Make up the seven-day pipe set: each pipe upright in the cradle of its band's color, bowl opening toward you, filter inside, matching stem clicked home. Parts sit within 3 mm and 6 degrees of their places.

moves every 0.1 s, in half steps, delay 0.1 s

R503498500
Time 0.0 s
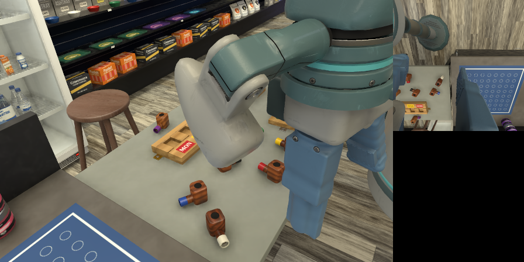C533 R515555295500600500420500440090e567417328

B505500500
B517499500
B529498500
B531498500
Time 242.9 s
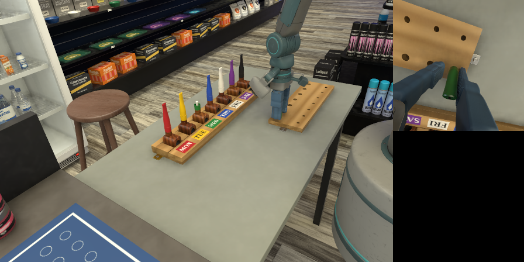C533 R553630466500600499441500419031e573480428

hold
hold
R500498497
hold
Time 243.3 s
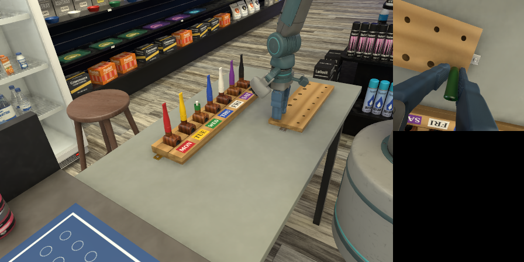C533 R553630466499600500441500420020e574480428

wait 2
R500484497
R497464497
R489434498
R473418497
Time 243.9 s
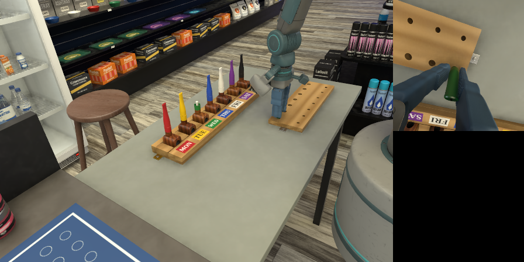C533 R552626466499600500441500419019e575478426

R442430498499500499500
R409454497
R392472498
R388476497
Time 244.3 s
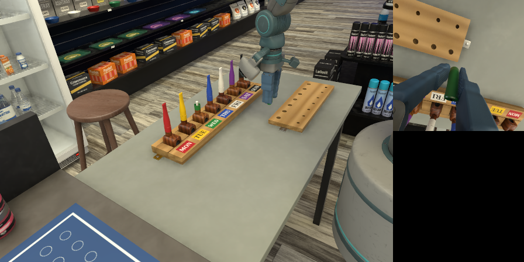C533 R541613466500600500441500420019e573473418

R389476495
R389478495
R391480496
R391480499497500503500
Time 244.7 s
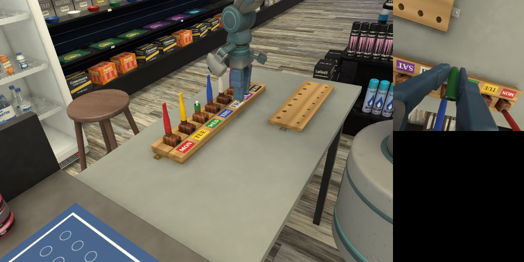C533 R517608465501600500441500420019e562477416

R391482502
R398486506
R415494511
R434502515
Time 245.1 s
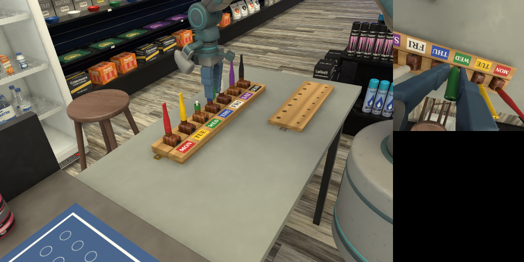C533 R493605466500600499441499420019e551484416

R458506516
R478504512
R492500506
hold
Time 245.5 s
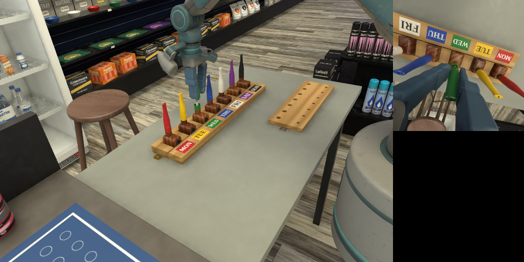C533 R483606469500600498441499420019e545491418

R503498500501500501500
hold
hold
hold
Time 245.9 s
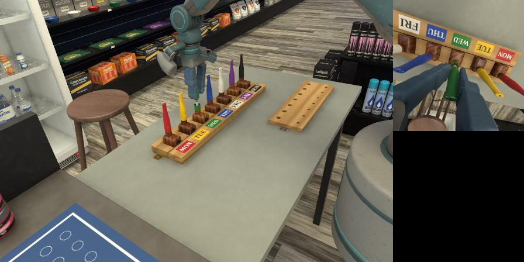C533 R482606469499600499441499420019e545491418

hold
hold
R506496500
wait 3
R501504499499500499500
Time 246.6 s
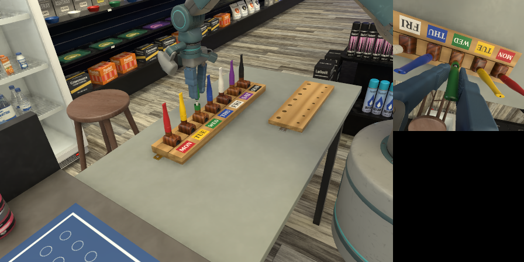C533 R483606469499600499441499420019e546491418

R501510499
R501512499
R501510499499500501500
R501512499
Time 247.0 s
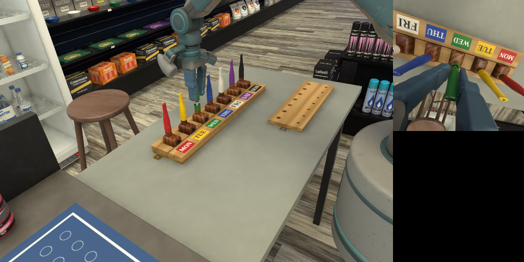C533 R482608469500600498441499420019e545492419

R503514500
R503516500
R503514500
R503514500
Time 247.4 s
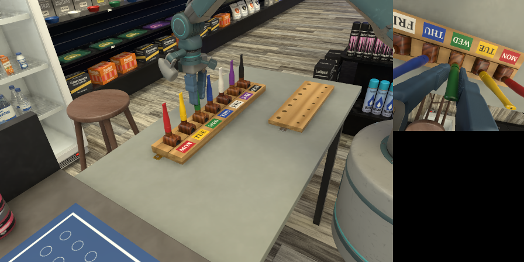C533 R483612469500600497441498420019e544494420

R501512499
R504512498
R503510500
R503500500
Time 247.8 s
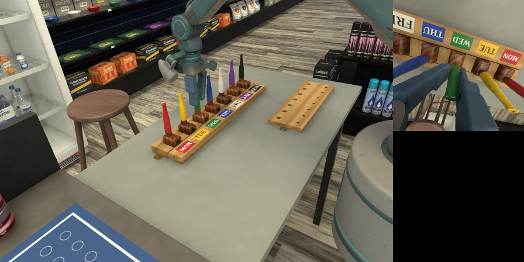C533 R482612469499600498441498420019e543495420

R503492500
R504490498
R504490498
hold
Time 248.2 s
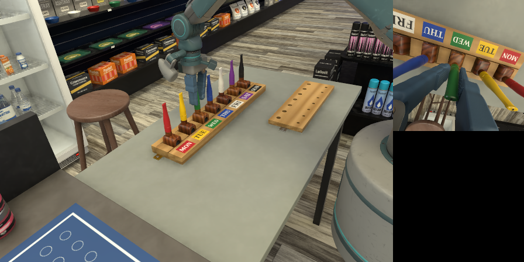C533 R482612469500600497441498420019e544495420

hold
R503502500
R501506499500500500511
R501506499
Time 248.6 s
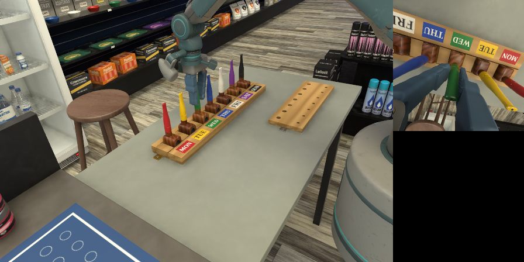C533 R483612469500600497441498420019e544494420

R500502497
R501504496
hold
hold
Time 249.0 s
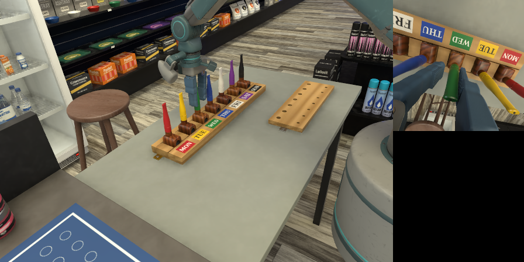C533 R482613469500600497441498420030e543495420

hold
hold
hold
R514492491
R529482478
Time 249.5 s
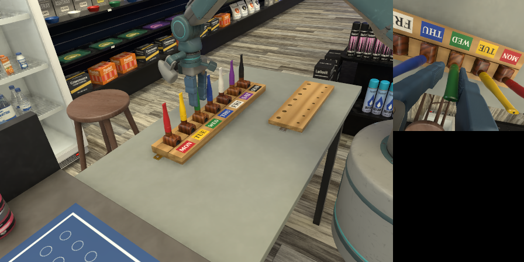C533 R482613469500600497441498420030e543495420

R547462462
R561446450500500500540
R566430447500500500540
R562424451500500500540
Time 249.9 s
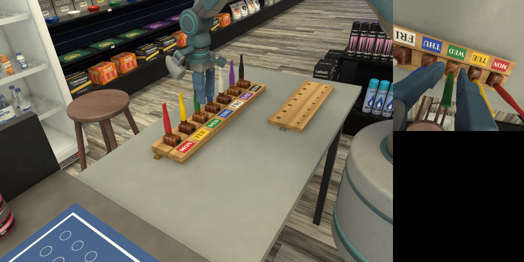C533 R491606462499600498441498420030e550484415

R552432459500500497540
R543446466500500497538
R529462475499500499500
R519474485
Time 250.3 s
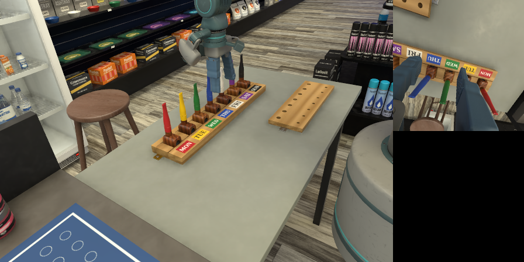C533 R502593453499600499441499420080e561471405

R510488493
hold
hold
hold
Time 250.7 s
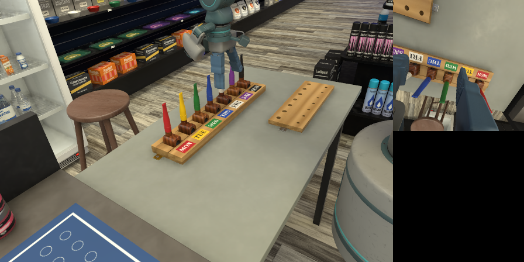C533 R504590451499600498441498420090e563469403

R504496498
hold
hold
hold
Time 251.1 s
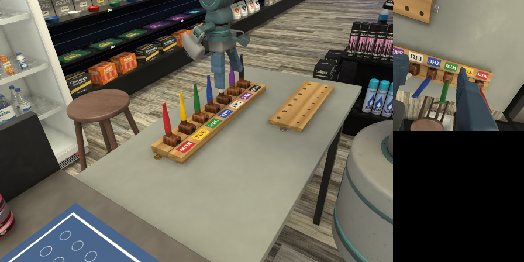C533 R504590451500600498441498420090e563469403

hold
hold
hold
hold
